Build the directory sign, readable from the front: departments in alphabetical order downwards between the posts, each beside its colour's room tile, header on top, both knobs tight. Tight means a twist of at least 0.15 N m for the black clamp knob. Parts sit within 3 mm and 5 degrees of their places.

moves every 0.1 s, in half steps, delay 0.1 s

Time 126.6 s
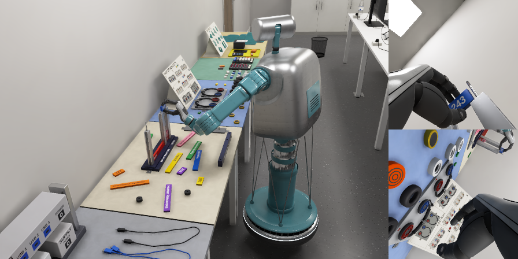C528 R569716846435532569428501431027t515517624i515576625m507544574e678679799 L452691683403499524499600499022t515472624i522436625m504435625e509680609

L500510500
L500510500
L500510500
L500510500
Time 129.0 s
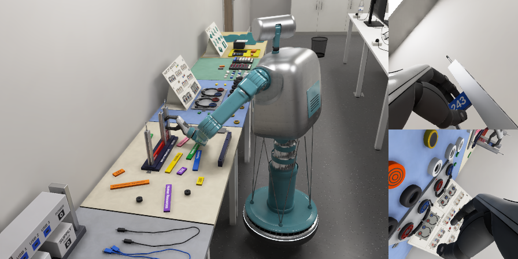C528 R570716846435532569428501431027t515517624i515576625m507544574e678679799 L452716682404516523515599494025t515475625i521435625m504435624e512689614

L495520502496500483500t500501500i500497500m500497500
L498520499496500483500t500502500m500497500
L503516499496500488500i500498500
L507510498498500493500
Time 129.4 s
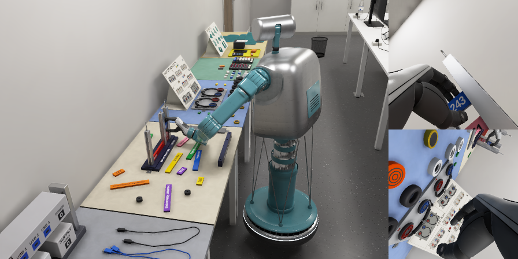C528 R569716846435532569428501431027t515517624i515576625m507544574e678679799 L451720683406526523525597492030t515477625i521432625m504432625e512688613

L507506498
L508502497499500497500m500501500
L512502496
L529496492m500500501
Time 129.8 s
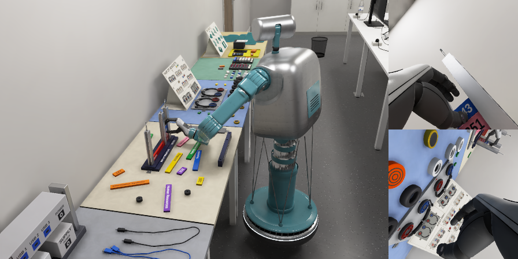C528 R569716846435532569428501431027t515517624i515576625m507544574e678679799 L453722682407529522528596491031t514478625i521431625m504432625e512688612

L547488489t501499499i500499500m500499500
L557484486m500498500
L553484485t500499500
L533490492
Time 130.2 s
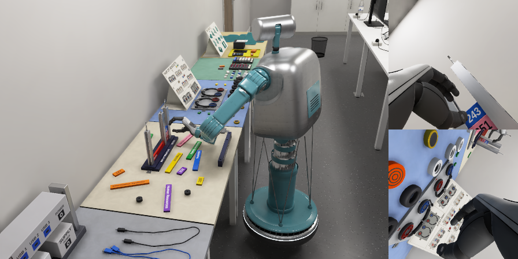C528 R569716846435532569428501431027t515517624i515576625m507544574e678679799 L463719680407529522528596491031t515477624i521431625m504431625e514687608

L512496498
hold
hold
L503500519501506496500
L511500539506512491500
